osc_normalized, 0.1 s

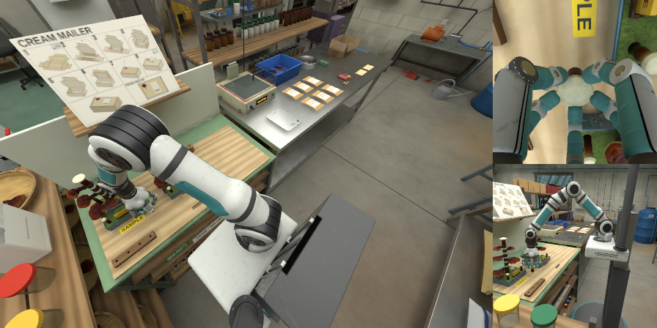R 546 234 85, 0 0 -100, 47 -88 0, 36, tips 0 -26 145, 25 -8 146, 15 21 145, -15 21 145, -24 -8 145. Base. Camera -8 135 856, 39 -44 -81, -74 -67 0

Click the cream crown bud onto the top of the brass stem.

[0.014, -0.042, 0.134, 0.000, 0.000, 0.000, 0.74, 0.000, 0.000, 0.000, 0.000, 0.000, 0.000, 0.000, 0.000, 0.000, 0.000, 0.000, 0.000, 0.000, 0.000, 0.000, 0.000, 0.000, 0.000]
